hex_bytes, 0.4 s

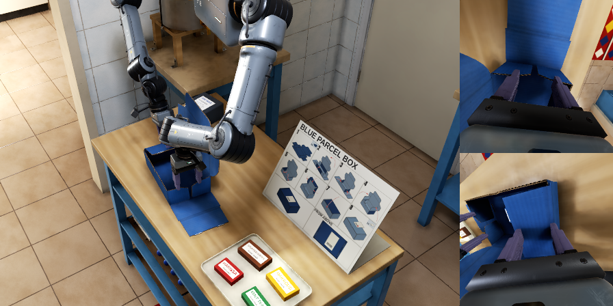R -234 1179 1431, 16 93 -34, -41 37 83, 56. L -145 1196 1238, -1 100 -1, -90 -1 -44, 66. Base. Camera 1282, 0 65 76, 100 0 0

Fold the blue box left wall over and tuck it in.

8068387BC8377ED7F54168177E085C8277F78064C4800800800
